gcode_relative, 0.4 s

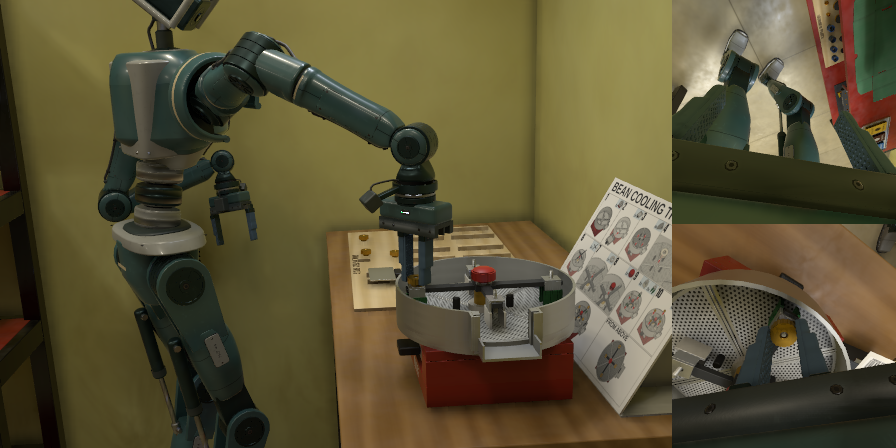R 141 -755 176, -1 1 -100, -24 97 1, 24. L 227 156 37, 0 -24 -97, 44 -87 22, 110. Base. Camera -549 -1676 549, 50 83 -24, 85 -52 -5

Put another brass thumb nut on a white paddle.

T1 G91 G1 X0.0 Y0.0 Z0.0 A0.0 B0.0 C0.0 S34.2
